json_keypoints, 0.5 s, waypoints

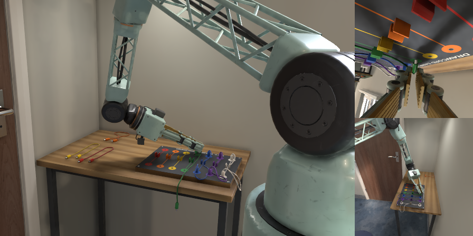R 420 -650 855, -77 -46 -45, 51 -86 1, 10. Base. Camera 85 531 1284, 32 -91 -25, -94 -34 3
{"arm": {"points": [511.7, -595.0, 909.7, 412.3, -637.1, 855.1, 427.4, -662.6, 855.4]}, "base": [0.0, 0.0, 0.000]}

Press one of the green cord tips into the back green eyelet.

{"arm": {"points": [518.2, -591.2, 909.0, 419.3, -633.7, 854.1, 433.9, -658.4, 854.4]}, "base": [-0.1, -0.6, 0.000]}
